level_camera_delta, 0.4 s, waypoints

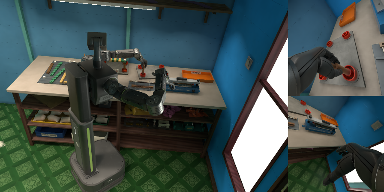R 242 908 1326, 0 100 0, 78 0 62, 81, tips 13 -10 103, 18 89 104, 3 90 105, -11 90 102, -24 88 86. L 86 1066 1923, 1 100 1, -78 1 -62, 14, tips 13 -24 105, 18 -50 106, 3 -51 106, -11 -45 102, -24 -46 92. Base. Camera 1184, 5 59 80, 100 -8 0

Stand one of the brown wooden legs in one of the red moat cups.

R500500500 L499510500500500500486t500491498i500505499m500506498l500500500 B500500500
